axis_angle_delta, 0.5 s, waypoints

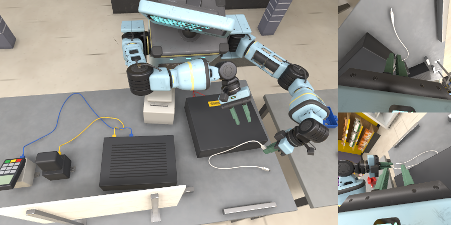R 535 158 276, 68 36 -64, -12 -81 -58, 34. L 623 284 149, -5 -38 -92, 66 -70 25, 8. Base. Camera 914 -218 1012, -51 11 -85, 12 99 5

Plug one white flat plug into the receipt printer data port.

right position: 1.5 1.2 -1.2; rotation: 0.66 -0.74 -0.14 0.2
left position: -1.3 -5.2 7.8; rotation: -0.59 -0.39 -0.70 38.7; gripper: 0.0
base: 0.0 0.0 0.0
